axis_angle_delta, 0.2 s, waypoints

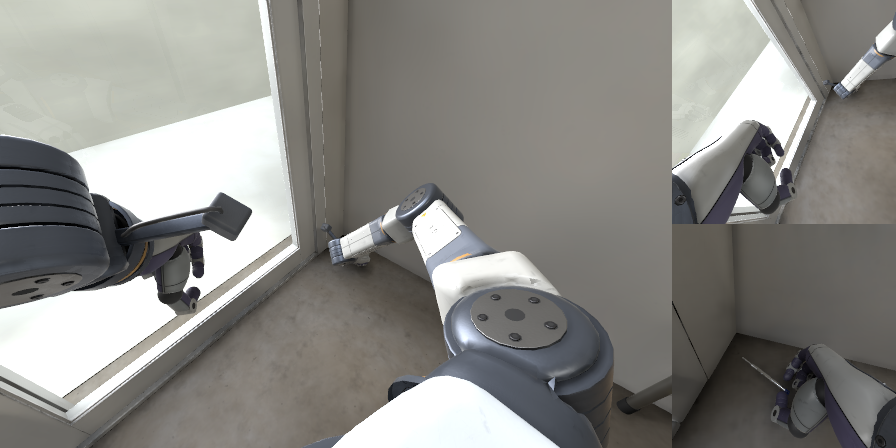R 545 -580 -1, 34 -5 -94, -15 -99 0, 8, tips 18 31 106, 18 63 108, 6 43 74, -10 40 66, -21 39 60. L 385 -90 459, 0 0 -100, -84 55 0, 10, tips 17 -30 106, 17 -65 108, 6 -44 74, -10 -40 66, -21 -39 60. Head -46 40. Camera 109 -61 746, 53 -55 -64, -72 -70 0

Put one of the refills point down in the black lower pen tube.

right position: 0.1 -0.1 -0.1; rotation: 0.29 0.88 0.38 0.6; gripper: 0.8; thumb: 0.0 0.0 0.0; index: 0.0 -0.1 -0.1; middle: 0.0 0.0 0.0; ring: 0.0 -0.1 0.0; little: 0.0 0.0 0.0
left position: 0.0 0.0 0.0; rotation: 0.06 0.07 -1.00 0.1; gripper: 1.0; thumb: 0.0 0.0 0.0; index: 0.0 0.0 0.0; middle: 0.0 0.0 -0.1; ring: 0.0 -0.1 -0.1; little: 0.0 0.0 0.0
head: 0.2 0.0
